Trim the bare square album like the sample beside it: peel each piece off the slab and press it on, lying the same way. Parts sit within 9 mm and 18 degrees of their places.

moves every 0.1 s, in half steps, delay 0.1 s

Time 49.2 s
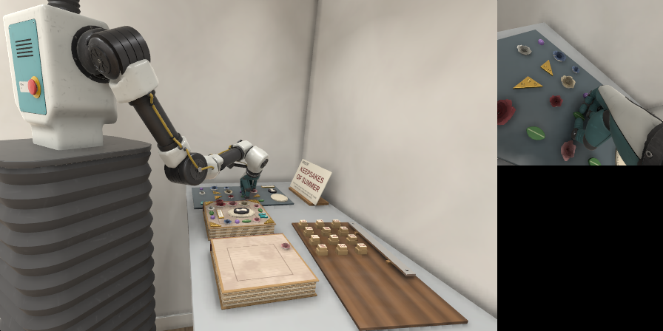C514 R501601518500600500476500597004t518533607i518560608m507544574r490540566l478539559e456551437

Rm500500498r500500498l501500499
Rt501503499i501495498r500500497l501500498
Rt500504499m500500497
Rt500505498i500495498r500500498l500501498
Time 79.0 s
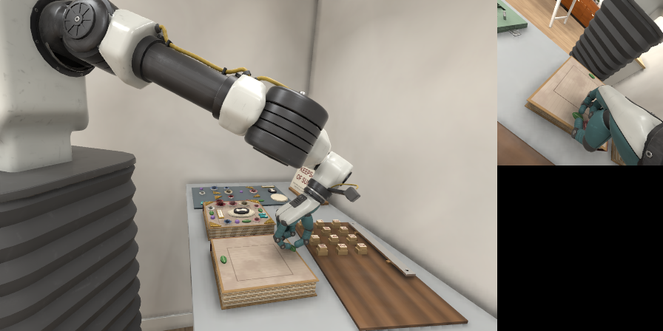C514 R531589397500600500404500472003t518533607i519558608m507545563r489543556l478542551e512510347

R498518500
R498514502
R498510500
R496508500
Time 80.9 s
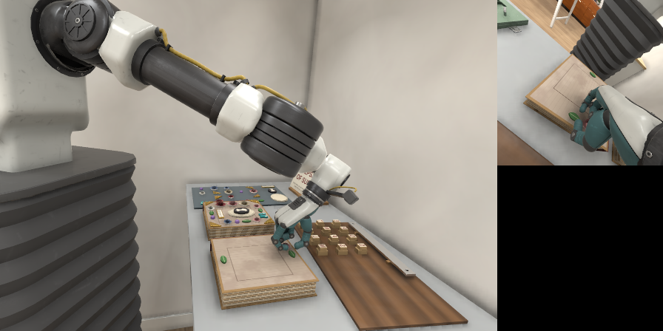C514 R530589400500600500404500474013t518527606i518565607m507544565r490542558l478542552e512513348

R462488592500528500500m500499507r500499504l501499503
R454494612500532500500i500502500m499500505l501498505
R451496620500532500500m499501504r500500502l501499504
R449496624500534500500
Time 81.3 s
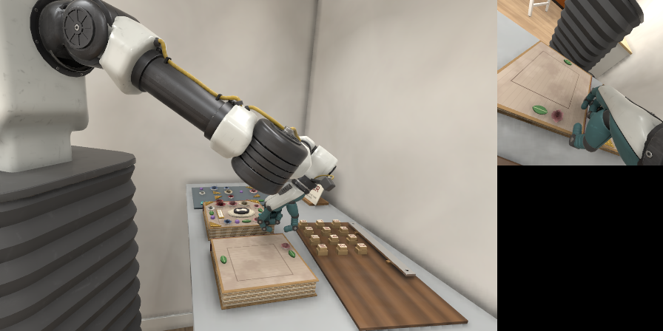C514 R523588417500600500400500491018t517523606i517570607m506543572r490541562l478539556e508523355

R445496622500534500500m500500501r500500502l500500502
R445498618500532500500r500500502
R443498618500532500500
R439496617500530498500
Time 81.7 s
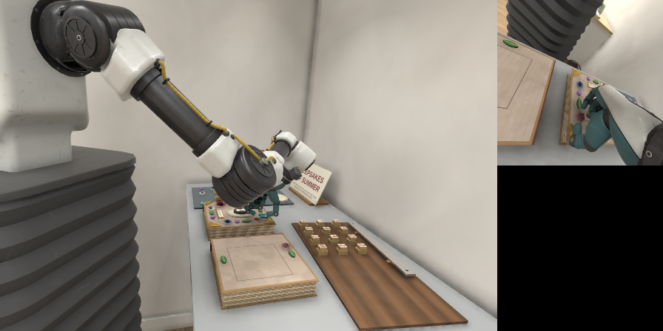C514 R511588445499600500402499517019t517523606i517570607m506544574r490541565l478539559e496539377

R436496615500530498500r500499501
R434496615502530498500
R432498613502530500500
R430498611502530500500
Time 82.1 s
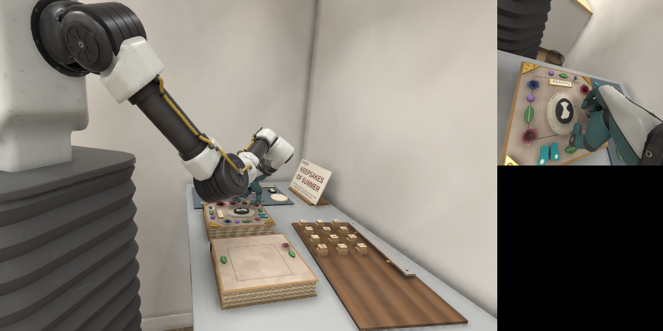C514 R500588465500600499406500535019t517523606i517570607m506544574r490540566l478539559e486544390

R426496609500530500500
R424496607500530498500
R420496605502530498500
R418496601502530498500
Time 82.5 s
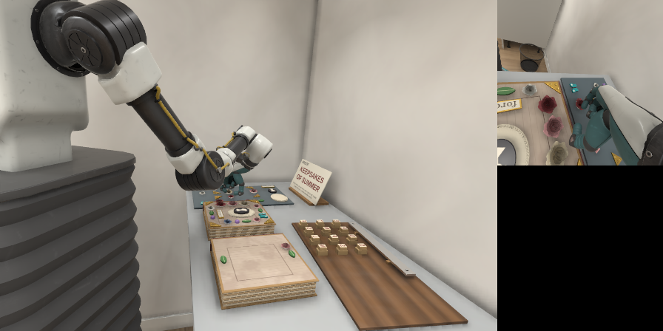C514 R483588491500600499417500556019t517523606i517570607m506544574r490540566l478539559e468544411

R416496597502530500500
R414496595502530500500
R412498594502530500500
R413498588502530498500
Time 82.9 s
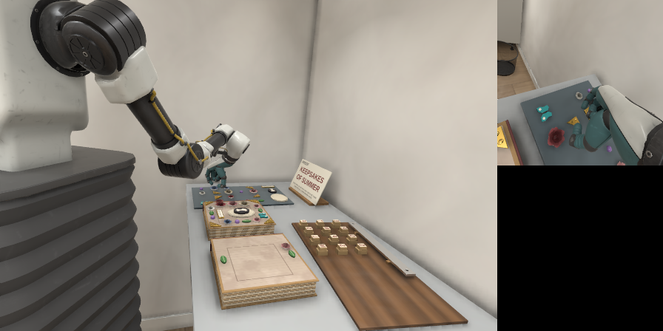C514 R466588511499600499431500572019t517523606i517570607m506544574r490540566l478539559e453540424

R427504569502524498500
R450512544502516498500
R475522521500510500500
R490526506
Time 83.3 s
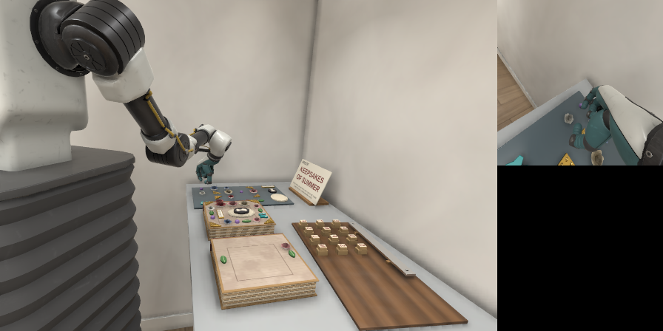C514 R455590521500600499441500580019t517523606i517571607m506544574r490540566l478539559e445535430

R498524500
R498520498
R498512498
hold
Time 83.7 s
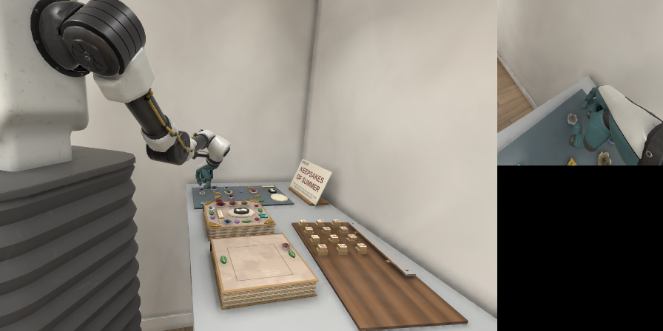C514 R455595522499600499441500581019t517523606i517571607m506544574r490540566l478539559e446534430

hold
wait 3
R498496496
hold
hold
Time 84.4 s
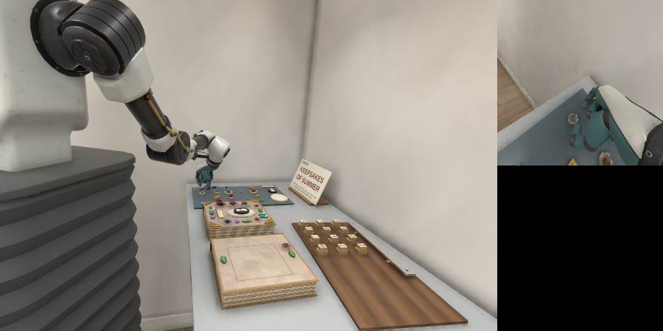C514 R455595521499600500441500581019t517523606i517571607m506544574r490540566l478539559e446534430

hold
R496508498
R496518498502500498500
R496526498
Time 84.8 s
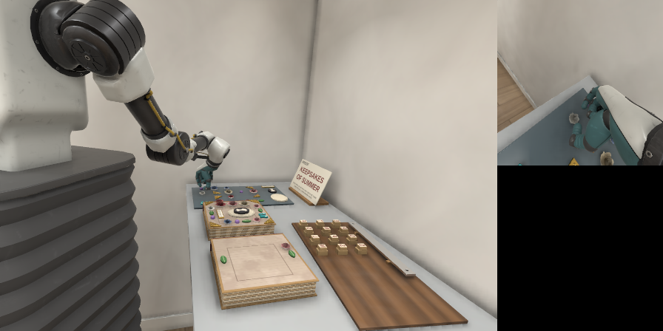C514 R455597521500600500441500581019t517523606i517571607m506544574r490540566l478539559e446534430

R498524498
R498518498
R498512498
hold
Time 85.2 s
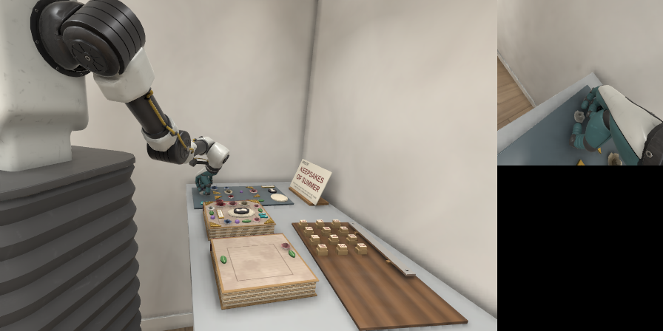C514 R455602521500600500441500581019t517523606i517571607m506544574r490540566l478539559e446534431

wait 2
Rt500505501i500496501
hold
Rt500504500i500496500
Rt500502500i500495500
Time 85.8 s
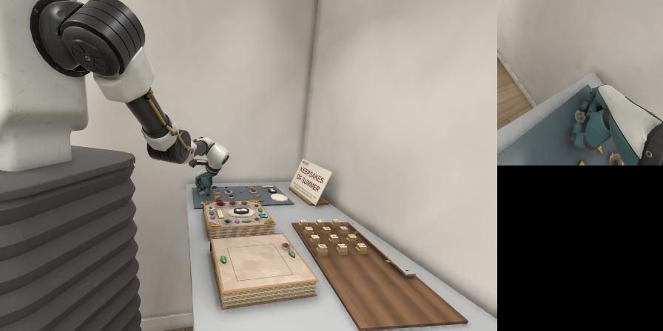C514 R455602521500600501441500581013t517527607i517568608m506543574r490540566l478539559e446533431

Ri500495500
Rt500497500i501495500
Ri501495500
Ri501495500
